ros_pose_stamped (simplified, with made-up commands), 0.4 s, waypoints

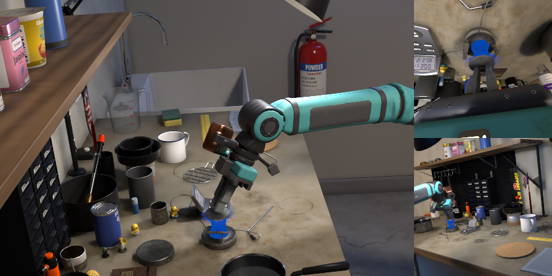R 1020 424 997, 49 21 -84, -40 92 0, 14. Camera 972 1581 1672, 5 -92 -40, -100 -2 -7
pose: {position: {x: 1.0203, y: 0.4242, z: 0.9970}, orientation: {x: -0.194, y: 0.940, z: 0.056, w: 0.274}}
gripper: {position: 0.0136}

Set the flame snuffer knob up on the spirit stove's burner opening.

pose: {position: {x: 1.0204, y: 0.4251, z: 0.9489}, orientation: {x: -0.194, y: 0.940, z: 0.056, w: 0.273}}
gripper: {position: 0.0002}
